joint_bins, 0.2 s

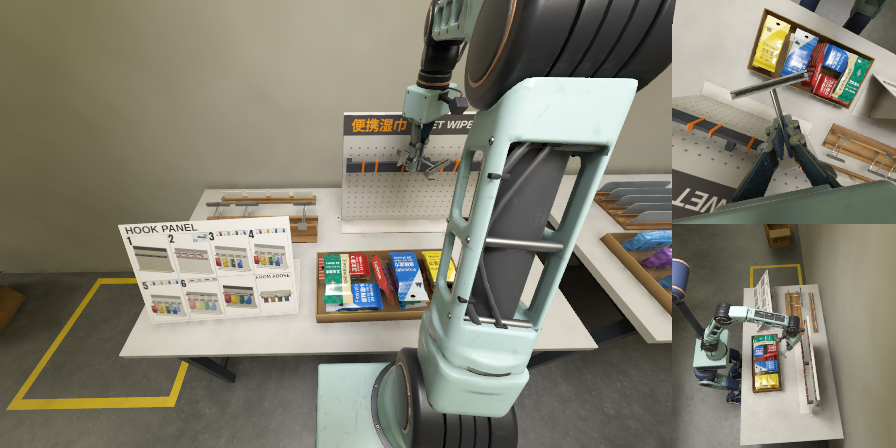R joints 5 22 -4 81 0 80 -46, 521 -75 352, -7 -2 -100, -61 79 3, 3. Torso joints 322. Base. Camera -2 134 716, 66 -1 -75, -2 -100 0

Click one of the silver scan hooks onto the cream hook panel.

137 143 107 110 139 133 151 0 128 128 128 128
